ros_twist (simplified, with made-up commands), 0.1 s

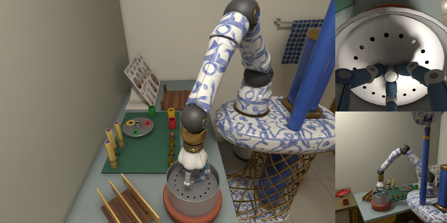R 357 357 144, 0 0 -100, -61 79 0, 21, tips 0 -19 145, 16 9 146, -16 9 147. Camera 396 782 692, 6 -84 -54, -100 -4 -5

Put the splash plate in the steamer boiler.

twist: {linear: {x: 0.000, y: 0.000, z: 0.117}, angular: {x: 0.00, y: 0.00, z: 0.00}}
gripper: {position: 0.030}
thumb: {thumb_x: 0.000, thumb_y: -0.065, thumb_z: 0.002}
index: {index_x: 0.053, index_y: 0.031, index_z: -0.001}
middle: {middle_x: -0.056, middle_y: 0.032, middle_z: -0.001}
